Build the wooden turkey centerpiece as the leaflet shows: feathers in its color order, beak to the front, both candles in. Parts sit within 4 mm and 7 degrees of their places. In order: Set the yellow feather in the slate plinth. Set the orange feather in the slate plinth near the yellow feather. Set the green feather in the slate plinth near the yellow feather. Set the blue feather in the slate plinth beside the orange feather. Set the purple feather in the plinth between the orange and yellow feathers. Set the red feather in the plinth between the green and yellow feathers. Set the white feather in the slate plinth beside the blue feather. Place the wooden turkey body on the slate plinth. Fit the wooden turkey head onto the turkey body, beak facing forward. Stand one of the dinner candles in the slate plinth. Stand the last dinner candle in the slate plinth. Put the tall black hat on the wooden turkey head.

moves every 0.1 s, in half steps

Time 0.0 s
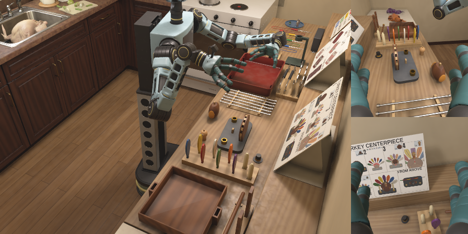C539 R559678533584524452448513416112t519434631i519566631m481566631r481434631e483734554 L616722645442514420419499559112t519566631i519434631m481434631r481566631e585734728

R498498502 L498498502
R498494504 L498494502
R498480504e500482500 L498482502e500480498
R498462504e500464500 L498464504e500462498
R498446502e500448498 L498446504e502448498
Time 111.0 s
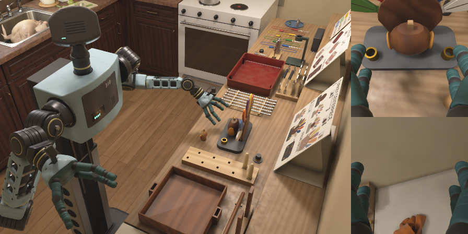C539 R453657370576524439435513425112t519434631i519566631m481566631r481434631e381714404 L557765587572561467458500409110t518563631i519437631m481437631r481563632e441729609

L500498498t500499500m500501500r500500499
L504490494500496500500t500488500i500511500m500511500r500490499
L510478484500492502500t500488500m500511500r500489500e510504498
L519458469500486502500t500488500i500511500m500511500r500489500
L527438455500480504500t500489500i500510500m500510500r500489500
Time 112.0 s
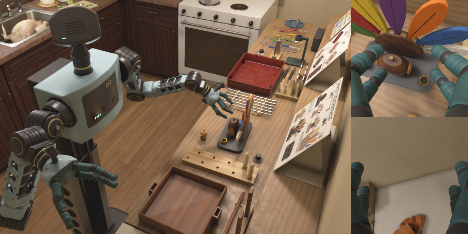C539 R453657370575525439435513425112t519434631i519566631m481566631r481434631e381714404 L562745569575565490487499401058t518535631i519461632m481462632r481537631e453737599

L422496450500466504500t500496500i500505500m500504500r500495500e461524453
L407526467500466506500i500505500m500505500r500496500e431516458
L403550483500468506500i500503499m500503499r500497499e411508461
L406572499500468506500t500494499i500511498m500511498r500489498e397500461
L408586509500468506500t500497499i500504499m500504499r500496499e391490461
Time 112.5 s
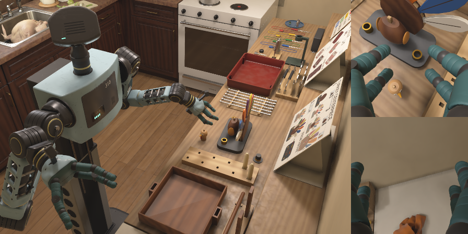C539 R453657370576524439435513425112t519434631i519566631m481566631r481434631e381714404 L542753564573567509514499401043t518529631i519470631m481471631r481528631e438740589

L412590515500468506500t500501500i500501500m500501500r500501500e397482461
L416586517500470506500m500497501e409476461
L434578516500474506500e431480464
L452566513500480506500t500501500m500498500e455486471
L476548511500486504500i500499500e479494481
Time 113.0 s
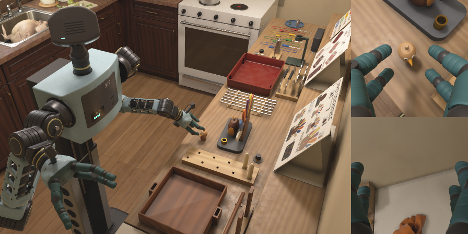C539 R452657370576524439435513425112t519434631i519566631m481566631r481434631e381714404 L527771567567570524534499406046t518531631i519470631m481469631r481531631e419736581

L492532508
hold
hold
hold
hold
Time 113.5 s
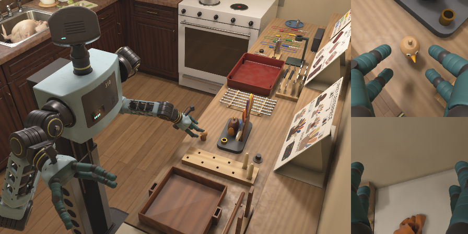C539 R453657370576524439435513425112t519434631i519566631m481566631r481434631e381714404 L526774568566571525536500407046t518531631i519469631m481469631r481531631e418736580

hold
L500500504
L502502504
hold
hold
